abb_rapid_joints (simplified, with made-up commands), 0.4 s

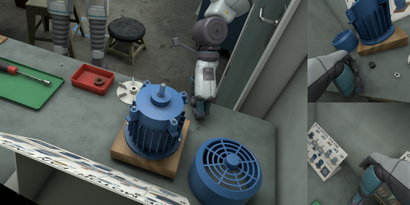R joints 84 37 -62 116 47 -97 64, 682 -70 364, 0 0 -100, 100 0 0, 119, tips 21 -14 152, 30 130 154, 6 130 155. L joints 92 81 -122 108 21 -33 83, 541 520 -1, 0 0 -100, -98 -17 0, 4, tips 24 -41 133, 27 -76 135, 9 -54 93. Torso joints 539. Base. Camera 1102 328 621, -68 6 -73, -4 99 12
T_ROB_R: MoveAbsJ [83.8,37.3,-61.5,115.5,46.8,-97.0,64.0], v10, fine, tool0;
T_ROB_R: g_MoveTo 119.0;
T_ROB_R: Set_thumb [21.3,-13.6,151.9];
T_ROB_R: Set_index [30.0,129.6,153.6];
T_ROB_R: Set_middle [5.7,130.3,154.5];
T_ROB_L: MoveAbsJ [92.1,80.8,-121.6,107.9,21.4,-32.7,83.4], v10, fine, tool0;
T_ROB_L: g_MoveTo 3.7;
T_ROB_L: Set_thumb [24.2,-40.9,133.0];
T_ROB_L: Set_index [26.7,-75.8,134.8];
T_ROB_L: Set_middle [8.6,-54.4,93.2];
Set_torso [538.7];
Set_base [0.0,0.0,0.0];

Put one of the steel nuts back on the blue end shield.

T_ROB_R: Set_middle [5.7,130.2,154.5];
T_ROB_L: MoveAbsJ [91.8,80.7,-121.5,107.7,21.1,-32.6,83.8], v10, fine, tool0;
T_ROB_L: g_MoveTo 3.9;
T_ROB_L: Set_thumb [24.3,-42.3,133.0];
T_ROB_L: Set_index [26.2,-74.3,135.7];
T_ROB_L: Set_middle [8.6,-54.4,93.5];
